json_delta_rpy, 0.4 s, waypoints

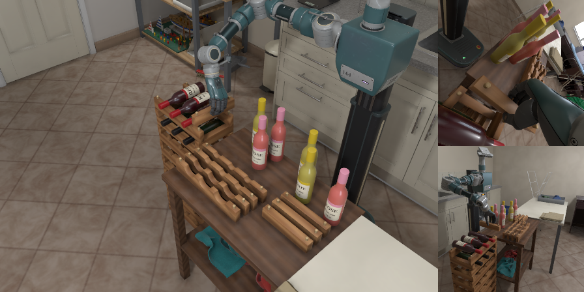R 401 -415 143, 20 -21 -96, 5 98 -21, 23, tips 15 29 125, 23 67 125, 4 67 125, -13 73 122, -28 75 109. Base. Camera 1253 636 1146, -48 -57 -67, -76 65 -1

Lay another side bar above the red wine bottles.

{"arm": {"position": {"x": -21.9, "y": -24.2, "z": -31.7}, "rotation": {"roll": 0.1, "pitch": 0.4, "yaw": 4.3}, "grip": 0.09, "thumb": {"thumb_x": 1.1, "thumb_y": 20.8, "thumb_z": -6.2}, "index": {"index_x": -1.5, "index_y": -9.4, "index_z": -2.4}, "middle": {"middle_x": 0.3, "middle_y": -10.3, "middle_z": -4.0}, "little": {"little_x": 0.1, "little_y": -0.1, "little_z": 0.0}}}
